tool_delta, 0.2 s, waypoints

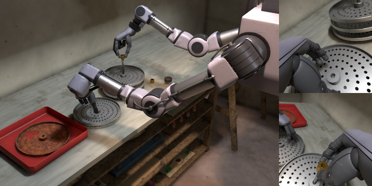R -88 663 1439, -1 95 -32, -100 -1 -1, 13, tips 15 32 124, 22 61 126, 5 59 125, -12 43 55, -28 40 51. L -211 810 1210, 27 96 12, 32 2 -95, 68, tips 15 -5 124, 24 -88 125, 5 -88 125, -11 -40 66, -27 -38 59. Base. Camera 866, 0 52 85, 100 1 0

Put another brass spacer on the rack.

R500500500500500500487t503517494i499488496m500494497r500500500l500500500 L500500501500500500496t500496500i500503500m500502500r500500500l500500500 B500500500
